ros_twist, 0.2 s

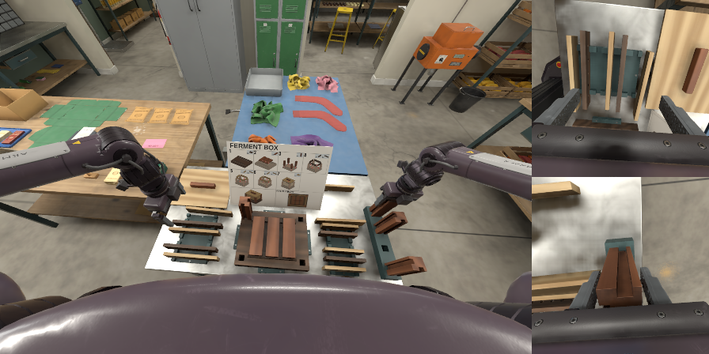R 442 -478 125, 0 0 -100, -7 -100 0, 54. L 389 307 207, 0 0 -100, 100 -7 0, 110. Base. Head 0 55. Camera 127 -1 765, 57 0 -82, 0 -100 0

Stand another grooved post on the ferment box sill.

right_twist: {linear: {x: 0.000, y: 0.002, z: -0.001}, angular: {x: 0.00, y: 0.00, z: 0.00}}
right_gripper: {position: 0.014}
left_twist: {linear: {x: 0.000, y: 0.000, z: 0.000}, angular: {x: 0.00, y: 0.00, z: 0.00}}
left_gripper: {position: 0.110}
cmd_vel: {linear: {x: 0.000, y: 0.000}, angular: {z: 0.00}}
head: {pan: 0.00, tilt: 0.00}
